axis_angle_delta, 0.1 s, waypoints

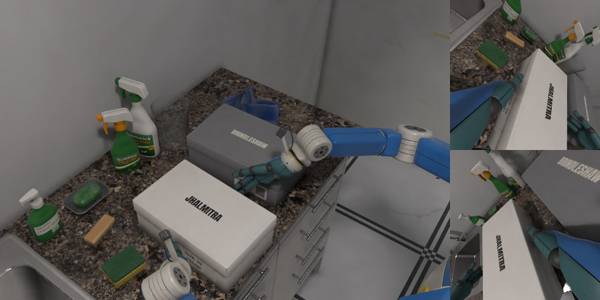R 600 20 1048, 5 97 -22, 66 -19 -72, 27, tips 55 104 74, 26 141 100, 4 151 105. L 609 190 1048, -9 -97 -20, -69 -9 72, 27, tips 56 -104 74, 26 -140 102, 4 -153 102. Base. Camera 166 702 1972, 43 -59 -69, -81 -59 0

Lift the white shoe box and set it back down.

right position: 0.0 1.1 -1.3; rotation: 0.24 -0.66 0.72 0.4; gripper: 2.8; thumb: 0.0 0.0 0.0; index: 0.1 0.2 -0.3; middle: 0.1 0.3 -0.5
left position: -0.1 -1.3 -1.4; rotation: 0.44 0.89 -0.13 1.5; gripper: 2.7; thumb: 0.1 0.0 0.0; index: 0.1 -0.3 -0.4; middle: 0.0 0.0 0.0
base: -0.1 0.0 0.0
